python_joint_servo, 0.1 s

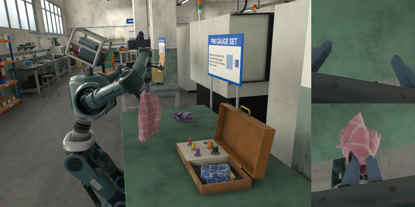R joints 120 45 -83 114 -58 106 -106, 343 -162 348, 1 0 -100, 2 -100 0, 13. L joints 107 59 -94 140 -92 83 -117, 350 175 205, 30 -9 -95, -32 -95 -1, 110. Torso joints 369. Base. Camera 208 -1462 634, 13 96 -26, 99 -15 -5
right.servo_j([2.095, 0.786, -1.443, 1.989, -1.019, 1.846, -1.850])
right.gripper.move(0.013)
left.servo_j([1.872, 1.033, -1.635, 2.440, -1.611, 1.444, -2.046])
left.gripper.move(0.110)
torso.move(0.369)
base.move(0.000, 0.000, 0.000)

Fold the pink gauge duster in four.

right.servo_j([2.130, 0.795, -1.470, 1.975, -1.001, 1.852, -1.875])
right.gripper.move(0.006)
left.servo_j([1.873, 1.034, -1.637, 2.453, -1.633, 1.424, -2.049])
torso.move(0.367)
